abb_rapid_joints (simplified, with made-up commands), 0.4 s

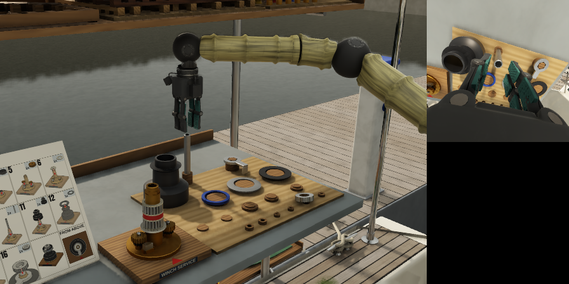R joints 117 28 66 64 -64 -91 -125, 928 -216 210, 0 0 -100, -40 -92 0, 38. Torso joints 551. Camera 210 1055 684, 42 -84 -34, -89 -45 1
MoveAbsJ [116.6,28.2,66.1,64.3,-64.4,-90.9,-124.9], v10, fine, tool0;
g_MoveTo 37.7;
Set_torso [550.8];

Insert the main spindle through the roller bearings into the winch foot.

MoveAbsJ [116.4,28.3,65.8,64.6,-64.6,-90.5,-124.8], v20, fine, tool0;
